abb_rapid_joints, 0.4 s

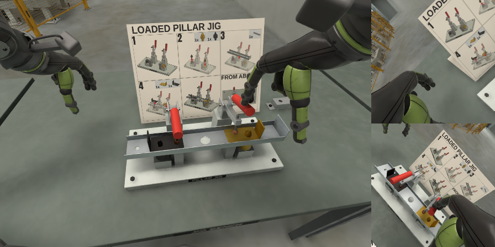R joints 134 43 -93 122 111 -76 48, 336 -81 240, -13 -8 -99, 82 55 -15, 96, tips 15 -13 123, 23 102 125, 7 106 125, -10 40 66, -21 39 60. L joints 143 81 -120 127 80 -83 55, 401 341 162, -1 0 -100, -99 -17 1, 77, tips 15 -1 124, 24 -93 125, 6 -93 126, -10 -40 66, -21 -39 60. Torso joints 329. Base. Head 11 47. Camera 99 16 447, 67 13 -73, 19 -98 0
T_ROB_R: MoveAbsJ [134.0,42.6,-93.1,121.7,111.0,-76.0,47.9], vmax, fine, tool0;
T_ROB_R: g_MoveTo 96.0;
T_ROB_R: Set_thumb [15.0,-12.6,122.9];
T_ROB_R: Set_index [22.8,101.7,125.3];
T_ROB_R: Set_middle [6.8,105.7,125.5];
T_ROB_R: Set_ring [-9.5,40.1,65.8];
T_ROB_R: Set_little [-20.9,39.3,59.5];
T_ROB_L: MoveAbsJ [143.0,81.0,-119.8,127.4,79.9,-82.5,54.9], vmax, fine, tool0;
T_ROB_L: g_MoveTo 77.0;
T_ROB_L: Set_thumb [14.7,-1.0,124.5];
T_ROB_L: Set_index [23.7,-92.6,125.4];
T_ROB_L: Set_middle [6.5,-93.3,125.6];
T_ROB_L: Set_ring [-9.7,-40.3,65.8];
T_ROB_L: Set_little [-21.4,-39.0,59.7];
Set_torso [328.9];
Set_base [0.0,0.0,0.0];
Set_head [11.0,47.2];

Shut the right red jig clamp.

T_ROB_R: MoveAbsJ [133.3,44.9,-93.4,127.7,109.6,-74.7,51.4], vmax, fine, tool0;
T_ROB_R: Set_thumb [15.5,-12.7,122.8];
T_ROB_R: Set_index [23.4,105.3,124.0];
T_ROB_R: Set_middle [6.7,105.3,124.9];
T_ROB_R: Set_ring [-9.6,40.2,65.4];
T_ROB_R: Set_little [-20.6,39.3,59.6];
T_ROB_L: g_MoveTo 77.1;
T_ROB_L: Set_thumb [14.6,-1.1,124.5];
T_ROB_L: Set_index [23.7,-93.4,125.4];
T_ROB_L: Set_middle [6.4,-93.2,125.6];
T_ROB_L: Set_ring [-9.8,-40.5,65.6];
T_ROB_L: Set_little [-21.5,-39.0,59.3];
Set_base [0.0,-0.1,0.0];
